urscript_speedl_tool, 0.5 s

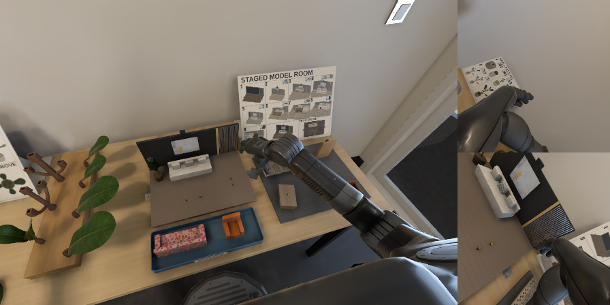R 96 599 454, 12 97 19, -66 -6 75, 96, tips 15 -18 120, 21 111 121, 4 111 123, -13 112 119, -28 109 99. L -533 287 54, 35 -13 93, 94 4 -35, 96, tips 15 12 123, 21 -106 124, 4 -106 125, -13 -107 122, -28 -104 102. Base. Head -14 50. Camera 665, 0 77 64, 100 0 0

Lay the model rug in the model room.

speedl(in_tool([-0.146, -0.055, 0.075, 0.13, 0.20, 0.62]), a=5) # right
rq_move(0) # right
set_thumb([0.000, 0.000, 0.000]) # right
set_index([0.000, 0.000, 0.000]) # right
set_middle([0.000, 0.000, 0.000]) # right
set_ring([0.000, 0.000, 0.000]) # right
set_little([0.000, 0.000, 0.000]) # right
speedl(in_tool([0.000, 0.001, 0.000, 0.00, 0.00, 0.00]), a=5) # left
rq_move(0) # left
set_thumb([0.000, 0.000, 0.000]) # left
set_index([0.000, 0.000, 0.000]) # left
set_middle([0.000, 0.000, 0.000]) # left
set_ring([0.000, 0.000, 0.000]) # left
set_little([0.000, 0.000, 0.000]) # left
set_base([0.000, 0.000, 0.000])
set_head([0.00, 0.00])
